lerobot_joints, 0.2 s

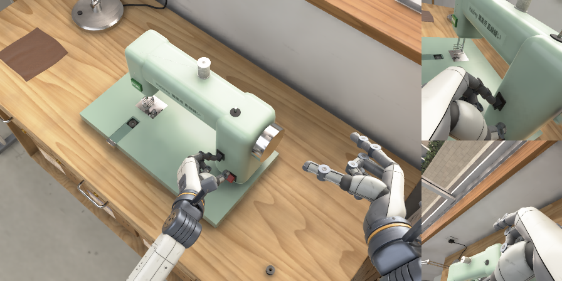R joints 39 69 8 142 -121 90 -39, 424 -236 508, 78 59 -21, 53 -80 -29, 67, tips 15 -9 124, 15 102 125, 6 44 74, -10 41 66, -21 39 60. L joints 31 -1 -41 76 -13 -45 103, 593 -83 155, 43 -70 -57, -85 -53 0, 18, tips 15 -24 124, 15 -70 126, 6 -43 75, -10 -40 66, -21 -39 59. Torso joints 646. Camera 122 -25 1101, 49 -4 -87, -8 -100 0
{"right_j1.pos": 38.7, "right_j2.pos": 69.0, "right_j3.pos": 7.9, "right_j4.pos": 142.2, "right_j5.pos": -120.9, "right_j6.pos": 89.9, "right_j7.pos": -38.5, "right_grip.pos": 70, "right_thumb_x.pos": 15.2, "right_thumb_y.pos": -9.1, "right_thumb_z.pos": 123.8, "right_index_x.pos": 15.5, "right_index_y.pos": 101.8, "right_index_z.pos": 124.8, "right_middle_x.pos": 5.7, "right_middle_y.pos": 43.5, "right_middle_z.pos": 74.1, "right_ring_x.pos": -9.8, "right_ring_y.pos": 40.5, "right_ring_z.pos": 66.3, "right_little_x.pos": -21.1, "right_little_y.pos": 39.0, "right_little_z.pos": 59.9, "left_j1.pos": 31.3, "left_j2.pos": -0.9, "left_j3.pos": -40.6, "left_j4.pos": 76.1, "left_j5.pos": -12.5, "left_j6.pos": -44.8, "left_j7.pos": 102.6, "left_grip.pos": 19, "left_thumb_x.pos": 15.1, "left_thumb_y.pos": -23.6, "left_thumb_z.pos": 124.3, "left_index_x.pos": 15.3, "left_index_y.pos": -70.5, "left_index_z.pos": 125.5, "left_middle_x.pos": 6.4, "left_middle_y.pos": -43.5, "left_middle_z.pos": 74.6, "left_ring_x.pos": -9.7, "left_ring_y.pos": -40.3, "left_ring_z.pos": 65.7, "left_little_x.pos": -20.7, "left_little_y.pos": -38.7, "left_little_z.pos": 59.4, "t1.pos": 646.4}

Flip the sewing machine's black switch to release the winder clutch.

{"right_j1.pos": 22.6, "right_j2.pos": 64.5, "right_j3.pos": 16.8, "right_j4.pos": 142.5, "right_j5.pos": -124.2, "right_j6.pos": 84.2, "right_j7.pos": -50.6, "right_grip.pos": 51, "right_thumb_x.pos": 15.2, "right_thumb_y.pos": 4.2, "right_thumb_z.pos": 124.3, "right_index_x.pos": 15.5, "right_index_y.pos": 88.1, "right_index_z.pos": 125.2, "right_middle_x.pos": 5.7, "right_middle_y.pos": 43.5, "right_middle_z.pos": 74.0, "right_ring_x.pos": -9.8, "right_ring_y.pos": 40.5, "right_ring_z.pos": 66.2, "right_little_x.pos": -20.6, "right_little_y.pos": 38.9, "right_little_z.pos": 60.0, "left_j1.pos": 28.6, "left_j2.pos": 2.0, "left_j3.pos": -40.3, "left_j4.pos": 82.9, "left_j5.pos": -11.0, "left_j6.pos": -47.4, "left_j7.pos": 101.3, "left_grip.pos": 20, "left_thumb_x.pos": 15.3, "left_thumb_y.pos": -23.4, "left_thumb_z.pos": 124.3, "left_index_x.pos": 14.7, "left_index_y.pos": -70.6, "left_index_z.pos": 125.1, "left_middle_x.pos": 7.0, "left_middle_y.pos": -43.5, "left_middle_z.pos": 74.0, "left_ring_x.pos": -9.7, "left_ring_y.pos": -40.4, "left_ring_z.pos": 65.4, "left_little_x.pos": -20.4, "left_little_y.pos": -38.7, "left_little_z.pos": 59.6, "t1.pos": 646.4}
